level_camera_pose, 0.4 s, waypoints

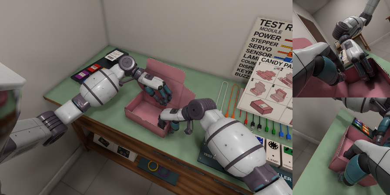R 113 735 484, 0 100 0, -81 0 59, 7, tips 22 45 152, 30 72 154, 6 72 152. L 91 641 586, 46 85 -26, -75 53 39, 3, tips 21 -47 153, 30 -70 155, 5 -70 155. Base. Camera 1558, 1 72 69, 100 -1 0
R528684371500600500419500559007t500500500i500500500m500500500 L523660396546585474425553539003t500500500i500500500m500500500 B500500500

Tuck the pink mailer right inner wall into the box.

R528685371500600500419500559000t501504499i500498499m500498499 L535664388557577469432564536003
